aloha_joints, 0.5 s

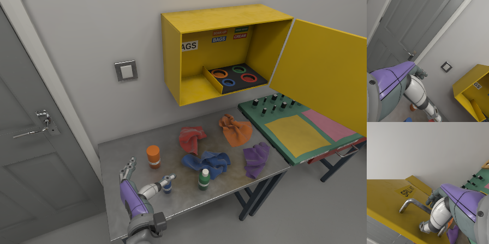R joints 57 72 12 44 135 -85 16, 462 -562 401, 29 96 0, 96 -29 0, 48, tips 15 15 124, 21 78 125, 3 78 125, -12 79 122. L joints 75 81 -42 131 26 -47 146, 554 249 371, 70 -67 -26, -69 -72 0, 96, tips 15 12 123, 21 -106 124, 4 -106 125, -13 -107 122. Torso joints 429. Base. Camera 268 280 824, 66 -27 -70, -36 -93 2
[1.301, 1.412, -0.732, 2.295, 0.453, -0.822, 2.544, 1.00, 0.015, 0.012, 0.123, 0.021, -0.106, 0.124, 0.004, -0.106, 0.125, -0.013, -0.107, 0.122, 0.989, 1.255, 0.205, 0.770, 2.359, -1.490, 0.273, 0.50, 0.015, 0.015, 0.124, 0.021, 0.078, 0.125, 0.003, 0.078, 0.125, -0.012, 0.079, 0.122, 0.429, 0.000, 0.000, 0.000]

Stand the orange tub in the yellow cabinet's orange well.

[1.300, 1.412, -0.732, 2.295, 0.453, -0.821, 2.545, 1.00, 0.015, 0.012, 0.123, 0.021, -0.106, 0.124, 0.004, -0.106, 0.125, -0.013, -0.107, 0.122, 0.856, 1.282, 0.326, 0.769, 2.365, -1.452, 0.269, 0.50, 0.015, 0.015, 0.124, 0.021, 0.079, 0.125, 0.004, 0.078, 0.125, -0.012, 0.078, 0.122, 0.429, 0.000, 0.000, -0.001]
